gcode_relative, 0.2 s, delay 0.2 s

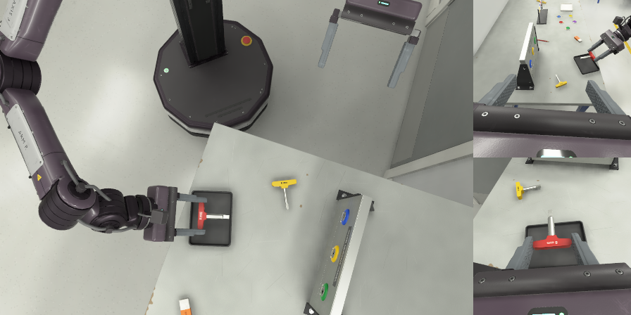R 592 -220 70, 32 70 -63, 91 -41 0, 59. L 477 137 308, 67 -54 -51, -66 -74 -10, 110. Camera 638 -152 892, -16 7 -98, 37 93 0

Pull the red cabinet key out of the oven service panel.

T1 G91 G1 X-0.1 Y-0.3 Z-0.7 A0.2 B0.0 C0.2 S49.0
T2 G91 G1 X-0.1 Y0.5 Z0.0
